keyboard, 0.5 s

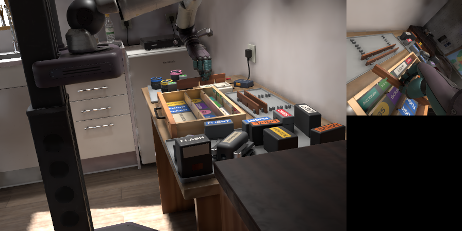R 94 316 1416, -3 100 -6, 44 -4 -90, 2, tips 15 37 125, 23 55 126, 6 54 126, -10 42 59, -22 40 54. Base. Camera 1195, -3 31 95, 100 10 0

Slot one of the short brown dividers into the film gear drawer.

> a32 f15 w8 k1 e11 x2
